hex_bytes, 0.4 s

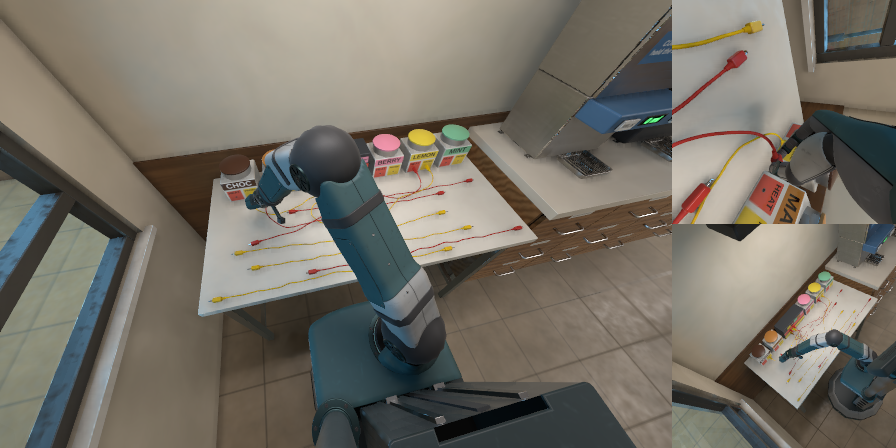R -265 650 557, 13 73 66, -98 19 -2, 1, tips 15 36 124, 16 59 126, 7 45 63. Base. Head -12 55. Camera 733, 0 82 57, 100 0 0

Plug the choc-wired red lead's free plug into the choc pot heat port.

80DCC777C7377B967EFFF800800800800800800800800800800800800800800
